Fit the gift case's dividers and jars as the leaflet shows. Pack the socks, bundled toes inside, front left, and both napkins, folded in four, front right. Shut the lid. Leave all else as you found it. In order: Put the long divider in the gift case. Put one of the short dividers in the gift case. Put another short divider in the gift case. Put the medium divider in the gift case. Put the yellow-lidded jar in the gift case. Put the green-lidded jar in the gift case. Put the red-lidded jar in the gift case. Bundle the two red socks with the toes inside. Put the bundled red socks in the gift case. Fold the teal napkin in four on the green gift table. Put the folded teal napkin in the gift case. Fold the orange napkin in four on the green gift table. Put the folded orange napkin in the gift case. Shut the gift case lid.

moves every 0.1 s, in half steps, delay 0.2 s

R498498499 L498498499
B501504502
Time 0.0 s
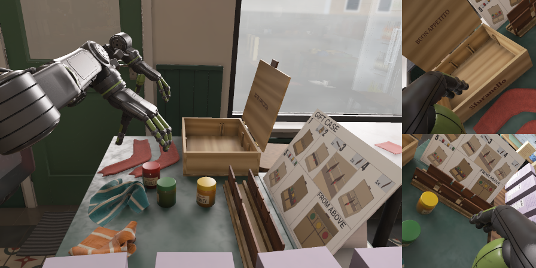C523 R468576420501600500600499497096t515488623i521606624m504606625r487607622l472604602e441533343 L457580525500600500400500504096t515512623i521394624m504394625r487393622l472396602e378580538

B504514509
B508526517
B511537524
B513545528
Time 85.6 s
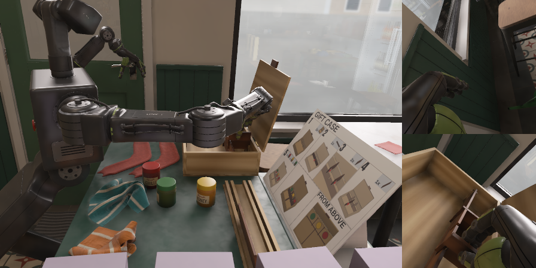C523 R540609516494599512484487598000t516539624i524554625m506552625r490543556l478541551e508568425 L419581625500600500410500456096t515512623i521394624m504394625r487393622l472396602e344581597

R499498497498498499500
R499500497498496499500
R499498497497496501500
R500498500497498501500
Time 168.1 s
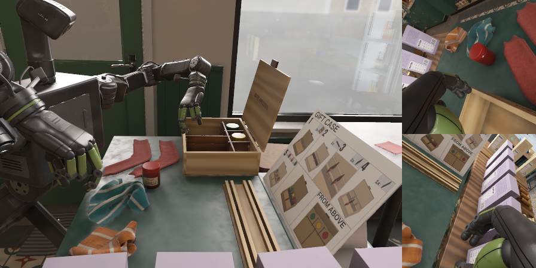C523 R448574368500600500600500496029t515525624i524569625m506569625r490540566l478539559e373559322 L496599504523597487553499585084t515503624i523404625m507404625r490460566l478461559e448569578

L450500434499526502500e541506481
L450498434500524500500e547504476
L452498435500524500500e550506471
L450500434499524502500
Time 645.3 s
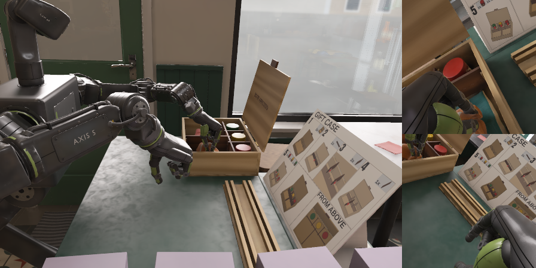C523 R486591404491598515587500549019t515523624i515571626m506544574r490541566l478539559e424554323 L514617496501599488401500487000t512463625i519449626m506455562r490457556l478458551e445583562

L497492501
L497484501
L496474499501500498500
L497466498503500499500
L497460498
L497456498503500499500
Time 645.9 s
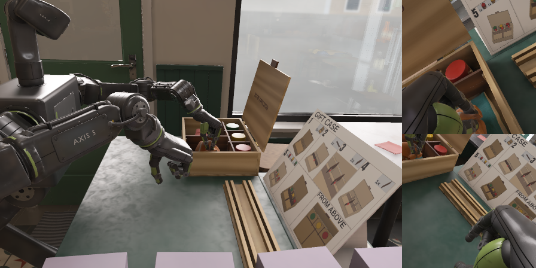C523 R486591404491598515587500549019t515523624i515571626m506544574r490541566l478539559e424554323 L514614496502599488401500487000t512463625i519449626m506455562r490457556l478458551e446582562

L496454499504500501500
L496454499
L494454498502500501500e510470492
L494454498503500499500
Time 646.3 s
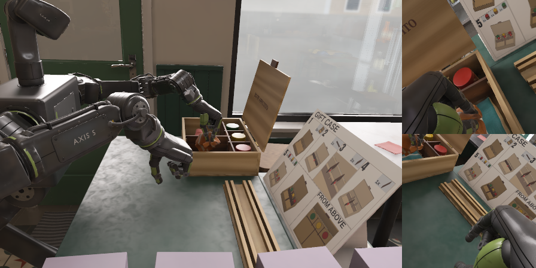C523 R486591404491598515587500549019t515523624i515571626m506544574r490541566l478539559e424554323 L514605496502600491401500487000t512463625i519449626m506455562r490457556l478458551e448577560

L496454499504500501500
L497454498
L496458499502500501500
L496464499
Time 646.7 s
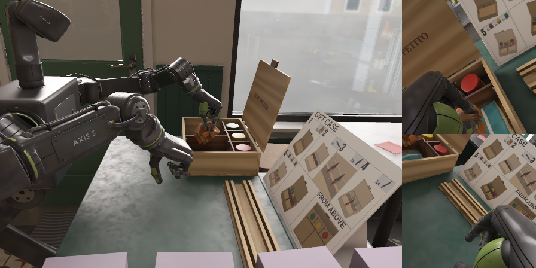C523 R486590404491598515587500549019t515523624i515571626m506544574r490541566l478539559e424554323 L513595496501600493401500487000t512463625i519449626m506455562r490457556l478458551e450572558

L497470501503500499500
L497482501
L497490501
hold
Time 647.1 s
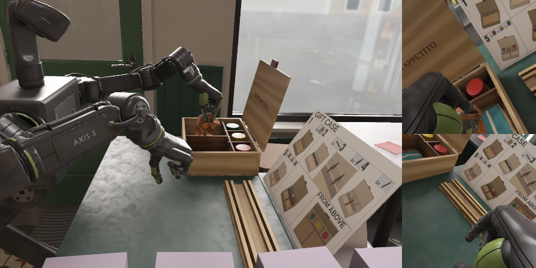C523 R486591404491598515587500549019t515523624i515571626m506544574r490541566l478539559e424554323 L513588495501600494401500487000t512463625i519449626m506455562r490457556l478458551e451568557

hold
hold
hold
hold
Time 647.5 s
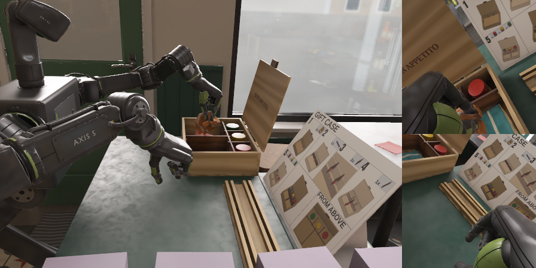C523 R486591404491598515587500549019t515523624i515571626m506544574r490541566l478539559e424554323 L513586495501600495401500487000t512463625i519449626m506455562r490457556l478458551e451567556

L498498499497500501500
L499496497496500499500
L499494494491500499500
L498492492488500497500
L499490490485500497500
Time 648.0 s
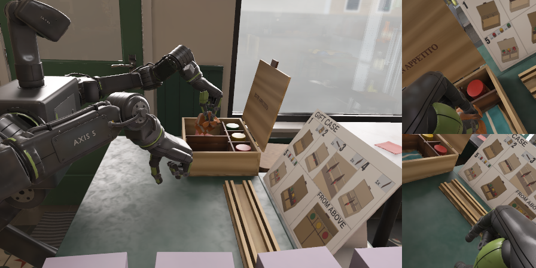C523 R486591404491598515587500549019t515523624i515571626m506544574r490541566l478539559e424554323 L513586494501600493401500487000t512463625i519449626m506455562r490457556l478458551e451567556

L499490487485500497500
L499490487485500497500
L499490487485500497500
L500490488485500497500
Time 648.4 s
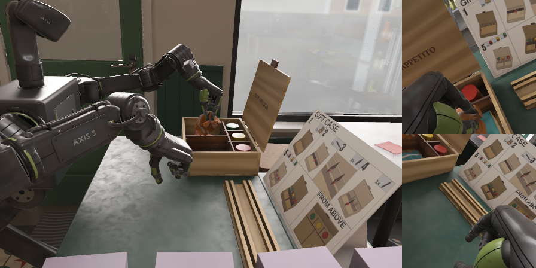C523 R486591404491598515587500549019t515523624i515571626m506544574r490541566l478539559e424554323 L513584491503598482401500487000t512463625i519449626m506455562r490457556l478458551e451569557

L500490488484500499500
L499492487484500499500
L499494487485500497500
L500494486483500496500
